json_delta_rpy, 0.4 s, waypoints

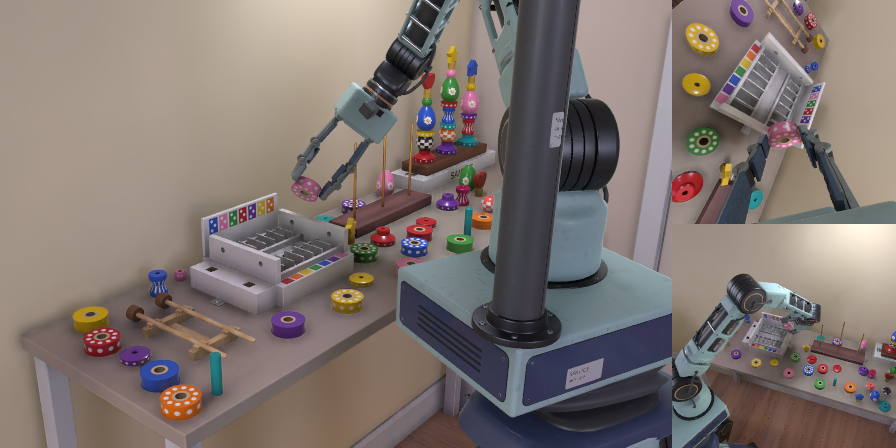R 602 24 153, 20 58 -79, 27 74 61, 51. Base. Camera -613 630 591, 82 -44 -36, -47 -88 1

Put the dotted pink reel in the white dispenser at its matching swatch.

{"arm": {"position": {"x": -35.0, "y": 45.0, "z": 2.7}, "rotation": {"roll": 7.4, "pitch": 21.9, "yaw": -8.8}, "grip": 0.33}, "base": {"forward": -0.2, "left": -0.3, "turn_left": 0.0}}
